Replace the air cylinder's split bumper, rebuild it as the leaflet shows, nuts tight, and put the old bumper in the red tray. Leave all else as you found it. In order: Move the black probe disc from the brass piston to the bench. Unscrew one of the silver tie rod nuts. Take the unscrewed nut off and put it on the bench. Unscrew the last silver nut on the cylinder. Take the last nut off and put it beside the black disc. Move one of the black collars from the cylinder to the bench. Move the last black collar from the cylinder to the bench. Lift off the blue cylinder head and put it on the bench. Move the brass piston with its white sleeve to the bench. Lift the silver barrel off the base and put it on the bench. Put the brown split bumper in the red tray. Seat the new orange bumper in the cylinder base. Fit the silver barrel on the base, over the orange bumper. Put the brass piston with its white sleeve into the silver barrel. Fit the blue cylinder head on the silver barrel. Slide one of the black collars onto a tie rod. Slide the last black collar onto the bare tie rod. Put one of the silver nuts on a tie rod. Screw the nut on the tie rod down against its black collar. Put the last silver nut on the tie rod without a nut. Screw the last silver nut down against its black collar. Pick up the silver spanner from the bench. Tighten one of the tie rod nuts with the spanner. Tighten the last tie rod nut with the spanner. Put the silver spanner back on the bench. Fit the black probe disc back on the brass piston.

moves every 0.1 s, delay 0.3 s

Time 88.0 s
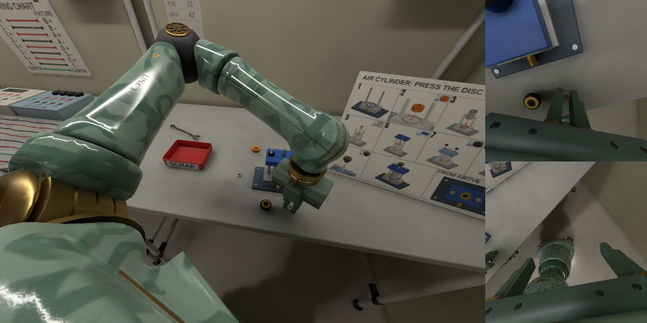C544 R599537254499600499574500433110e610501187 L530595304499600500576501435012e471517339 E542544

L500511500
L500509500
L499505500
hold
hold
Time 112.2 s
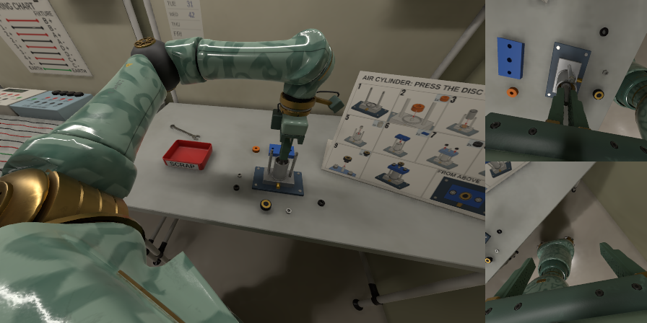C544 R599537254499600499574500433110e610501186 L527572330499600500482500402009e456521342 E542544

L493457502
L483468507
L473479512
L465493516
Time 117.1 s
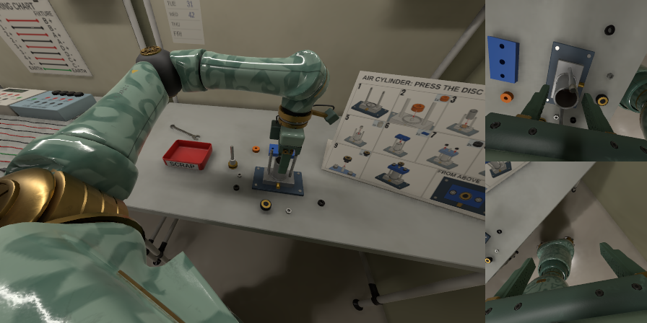C544 R599537254499600499574500433110e610501186 L527583330498600501482500402056e457528344 E542544

hold
L500500500500500500460
L500500500500500500460
L500500499500500500461
hold
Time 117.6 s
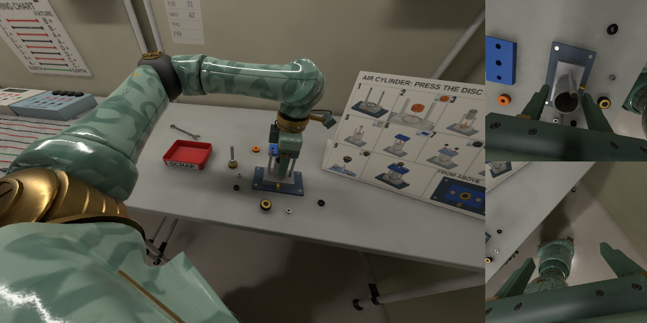C544 R599537254499600499574500433110e610501187 L527584330499600501482500402050e457528344 E542544

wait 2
L499492500
L499481500
L500463499
L500451499
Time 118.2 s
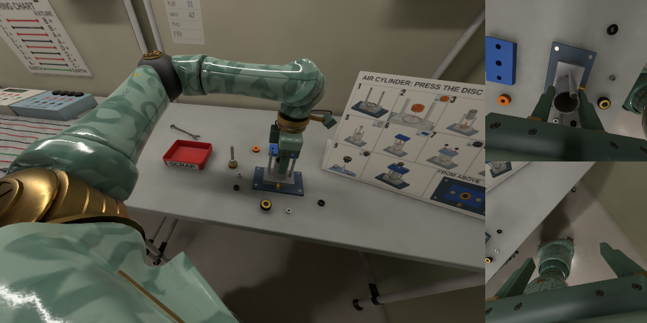C544 R599537254499600499574500433110e610501187 L527584330499600501482500402039e457528344 E542544

L500447499
L502452499500500500500
L511462497
L522473495
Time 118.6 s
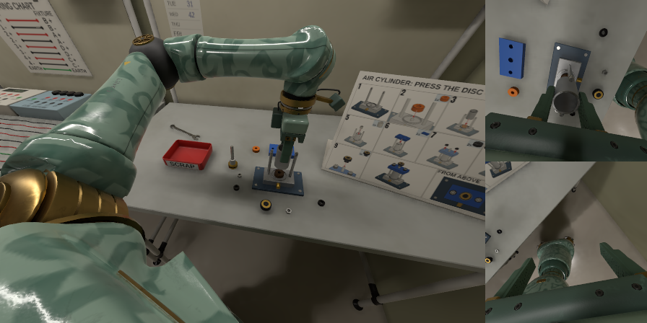C544 R599537254499600499574500433110e610501187 L527567330499600501482500402039e456517341 E542544

L531488494
L536502493
L533517494
L529528495500500499500
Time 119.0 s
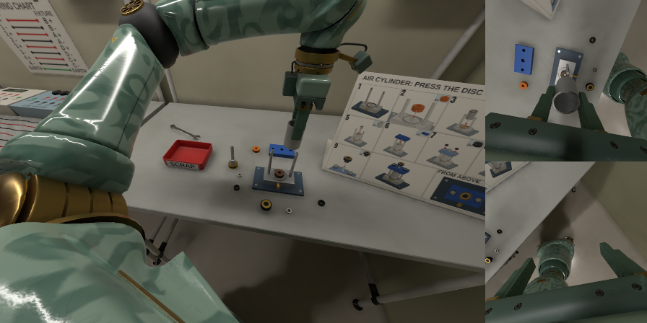C544 R599537254499600499574500433110e610501187 L534553329498600501482500402039e465509337 E542544

L526541496
L525550495
L524553495
L522550496
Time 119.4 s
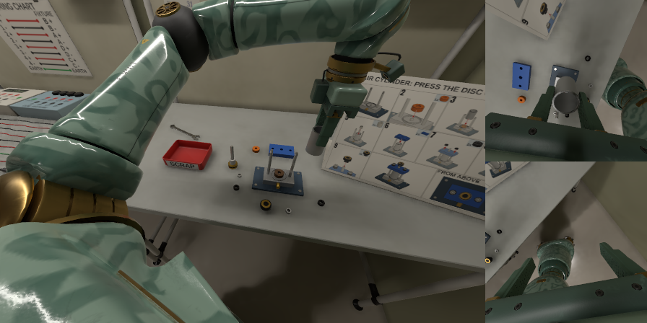C544 R599537254499600499574500433110e610501187 L547561327498600500482500402039e478515336 E542544

L517538497
L511524497
L504512498
hold
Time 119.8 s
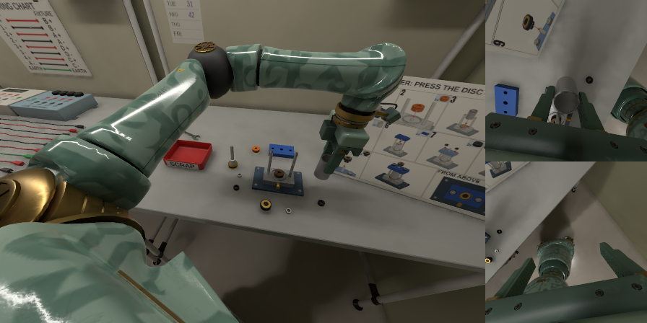C544 R599537254499600499574500433110e610501186 L557582325498600500482500402039e487528336 E542544

L499500500
hold
L500500500
L500504500
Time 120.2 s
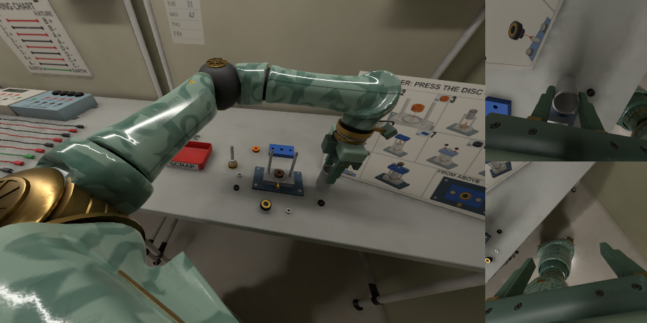C544 R599537254499600499574500433110e610501187 L559587324499600500482500402039e488530336 E542544

L499508500
L499510500
L499509499
L500505499
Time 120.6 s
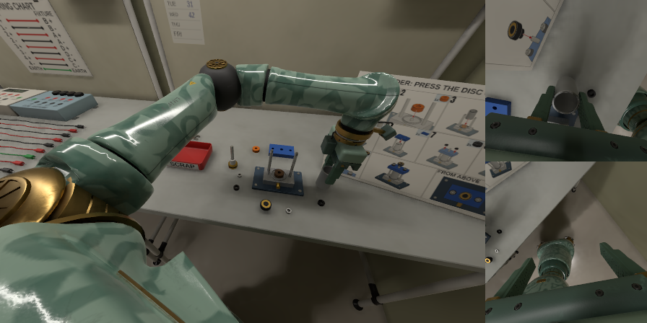C544 R599537254499600499574500433110e610501187 L559589324499600500482500402039e488531336 E542544

hold
hold
hold
L499500500500500500512
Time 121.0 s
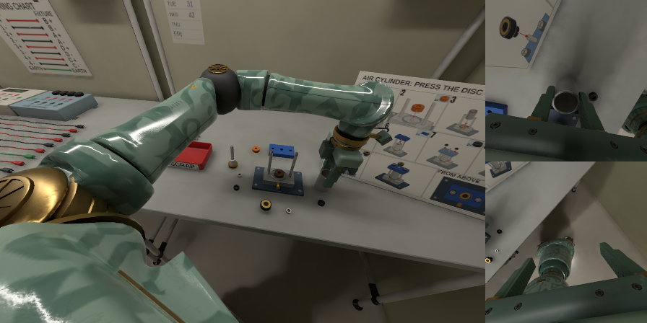C544 R599537254499600499574500433110e610501187 L559591324499600501482500402039e488532336 E542544

hold
hold
hold
hold
hold
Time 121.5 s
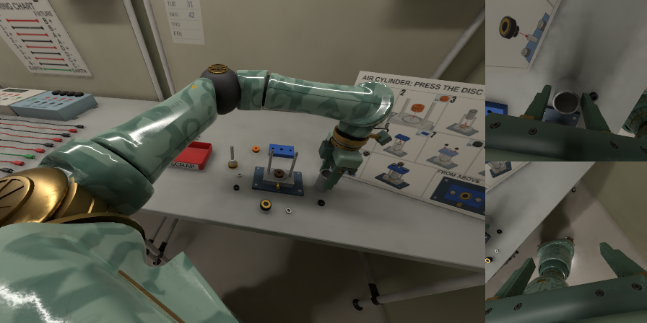C544 R599537254499600499574500433110e610501187 L559591324499600501482500402051e488532336 E542544

L500495499
L500487499
L496477500
L489469502
L478474504
L467489506
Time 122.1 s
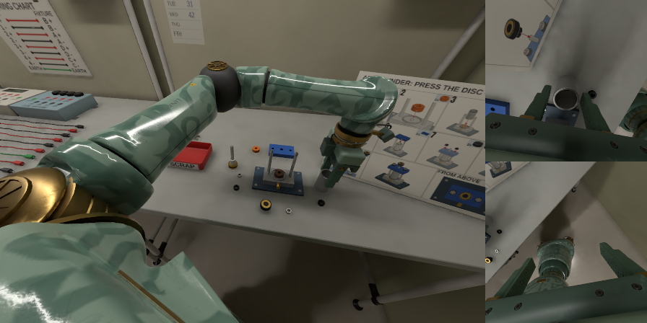C544 R599537254499600499574500433110e610501187 L559586324499600501482500402051e487529336 E542544

L457505508
L450514509
L450517508
L458517507
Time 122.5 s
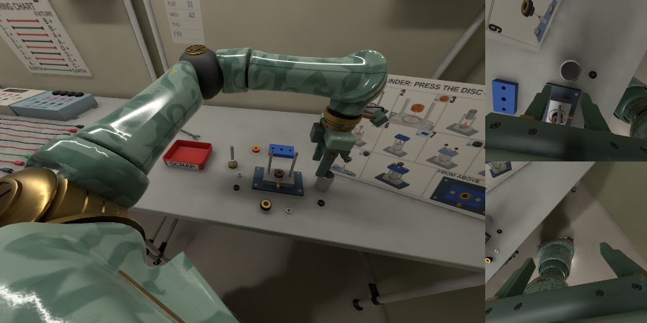C544 R599537254499600499574500433110e610501187 L546581327499600501482501402051e475526340 E542544

L471516505
L484516502
L493513501
hold
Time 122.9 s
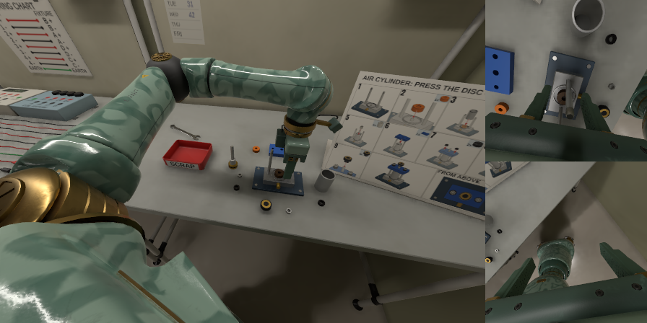C544 R599537254499600499574500433110e610501186 L529588330499600501482501402051e458530344 E542544

hold
hold
L500500499500500500460
L500500499500500500460
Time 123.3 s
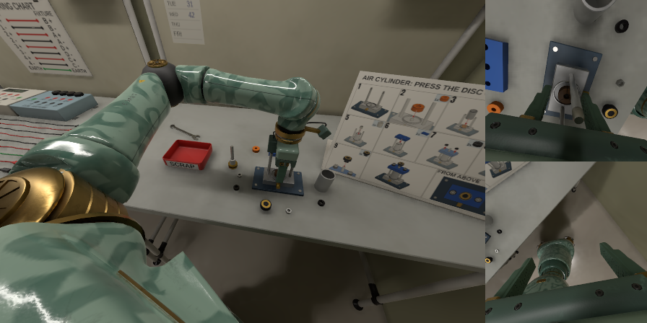C544 R599537254499600499574500433110e610501187 L527591330499600500482500402051e457532345 E542544

L499499499500500500466
L499499500
hold
hold
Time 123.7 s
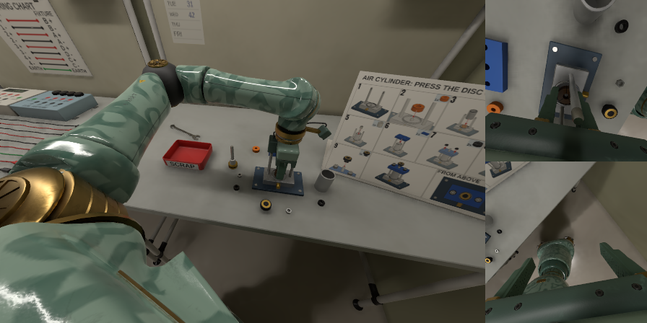C544 R599537254499600499574500433110e610501187 L527591330499600500482500402027e457532345 E542544

hold
L500492499
L500482499
L500465499
L499453499
L498448500
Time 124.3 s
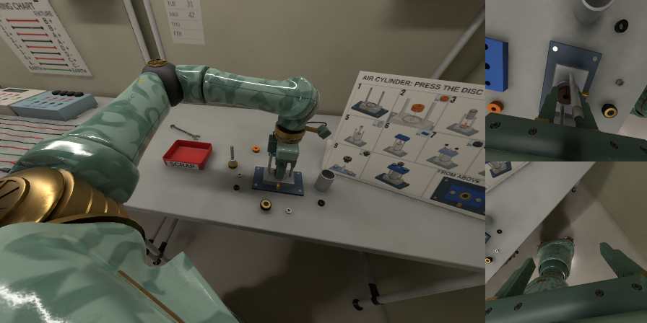C544 R599537254499600499574500433110e610501186 L527589330499600500482500402027e456530344 E542544

L495450501
L486458504
L475468508
L464481512
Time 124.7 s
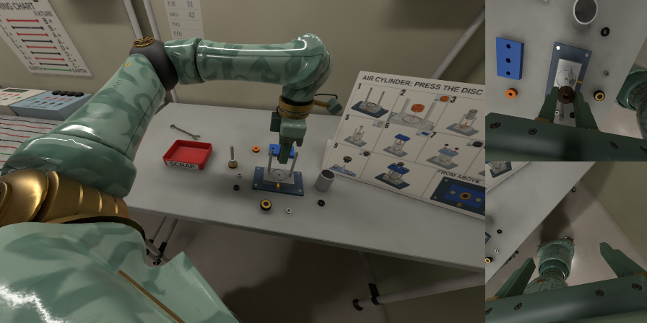C544 R599537254499600499574500433110e610501187 L527570330499600501482500402027e455518342 E542544

L456492515
L448500517
L443504519
L442510519
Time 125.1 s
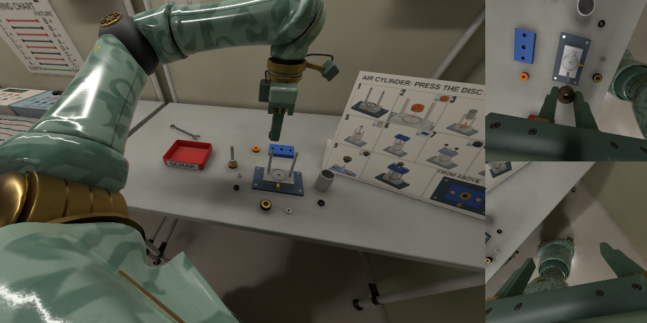C544 R599537254499600499574500433110e610501187 L515558335499600501482500402027e441515340 E542544

L443517519
L445524519
L447530518
L449534517
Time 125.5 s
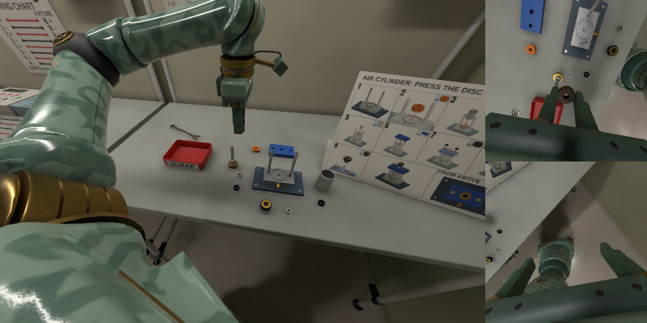C544 R599537254499600499574500433110e610501187 L495560342500600500482500402027e425521338 E542544

L452535516
L454535515
L458532513
L468524510
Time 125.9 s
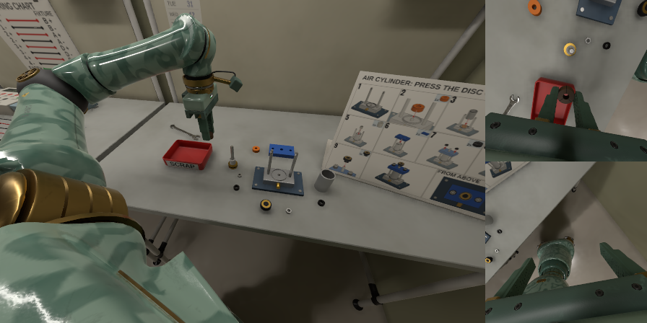C544 R599537254499600499574500433110e610501186 L473572349499600500482500402027e405534330 E542544

L480515506
L490507503
hold
hold
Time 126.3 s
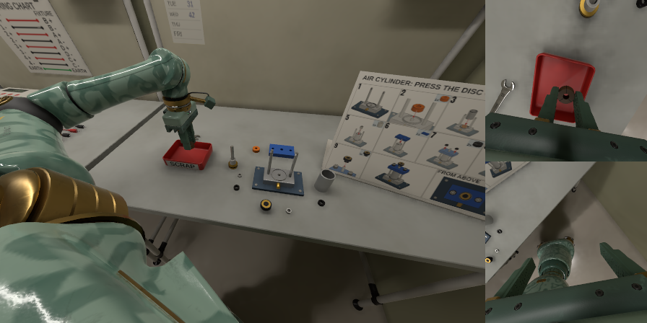C544 R599537254499600499574500433110e610501186 L455585356499600500482500402027e394542319 E542544

hold
L500506499
L500514499
L500520500
